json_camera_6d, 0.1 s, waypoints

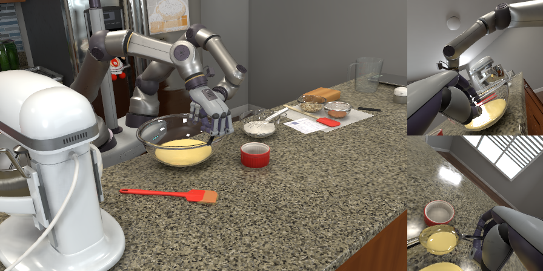R 33 7 1096, -3 91 42, 68 33 -66, 0, tips 17 42 113, 23 53 113, 6 31 98, -10 29 100. L -30 -55 1299, -38 85 -36, 21 46 86, 4, tips 17 -43 136, 24 -67 138, 6 -59 138, -13 -67 134. Camera 542, -4 -92 -39
{"right": {"position": [0.033, 0.007, 1.096], "rotation": [0.735, -0.270, 0.622, 0.678, 0.329, -0.658], "gripper": 0.000, "thumb": [0.017, 0.042, 0.113], "index": [0.023, 0.053, 0.113], "middle": [0.006, 0.031, 0.098], "ring": [-0.010, 0.029, 0.100]}, "left": {"position": [-0.030, -0.055, 1.299], "rotation": [-0.901, -0.251, 0.353, 0.212, 0.455, 0.865], "gripper": 0.004, "thumb": [0.017, -0.043, 0.136], "index": [0.024, -0.067, 0.138], "middle": [0.006, -0.059, 0.138], "ring": [-0.013, -0.067, 0.134]}}

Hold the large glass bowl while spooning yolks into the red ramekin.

{"right": {"position": [0.067, 0.016, 1.083], "rotation": [0.715, -0.273, 0.644, 0.699, 0.316, -0.642], "gripper": 0.000, "thumb": [0.018, 0.047, 0.110], "index": [0.023, 0.052, 0.111], "middle": [0.005, 0.031, 0.100], "ring": [-0.011, 0.029, 0.100]}, "left": {"position": [-0.029, -0.056, 1.300], "rotation": [-0.901, -0.255, 0.350, 0.207, 0.455, 0.866], "gripper": 0.000, "thumb": [0.018, -0.053, 0.134], "index": [0.023, -0.061, 0.137], "middle": [0.005, -0.056, 0.136], "ring": [-0.013, -0.066, 0.133]}}
